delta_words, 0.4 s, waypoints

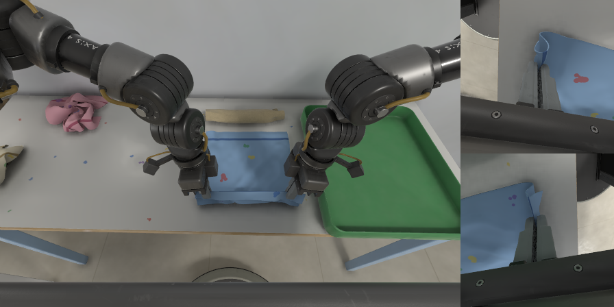R 148 498 233, -16 98 -13, -3 -14 -99, 2. L -59 499 235, 16 98 -14, 2 14 99, 2. Base. Head 0 55. Camera 567, 0 82 57, 100 0 0

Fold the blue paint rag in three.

R down 8 away 25 tipnear 9 tipright 1 open 1 L down 8 away 25 tipnear 9 cw 1 tipleft 2 open 1 B500500500 E500500
